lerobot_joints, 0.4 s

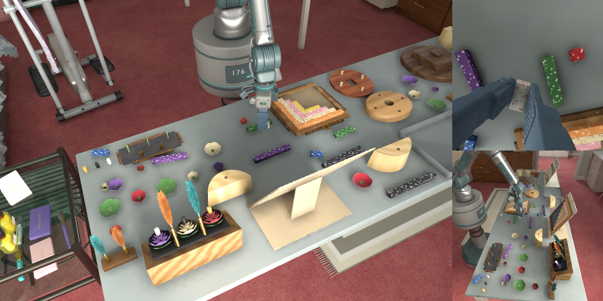R joints 5 38 107 -3 34 -70, 564 -70 70, 1 -1 -100, -92 39 -2, 18. Torso joints 161. Base. Camera 1384 -395 860, -67 15 -73, 27 96 -5
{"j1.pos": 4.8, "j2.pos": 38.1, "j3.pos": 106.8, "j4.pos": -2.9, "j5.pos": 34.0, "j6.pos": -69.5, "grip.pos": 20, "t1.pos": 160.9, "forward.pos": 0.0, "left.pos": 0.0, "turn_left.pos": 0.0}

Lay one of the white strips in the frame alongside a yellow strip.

{"j1.pos": -5.5, "j2.pos": 34.2, "j3.pos": 115.4, "j4.pos": -2.2, "j5.pos": 29.9, "j6.pos": -35.9, "grip.pos": 14, "t1.pos": 160.9, "forward.pos": 0.0, "left.pos": -0.1, "turn_left.pos": 0.0}
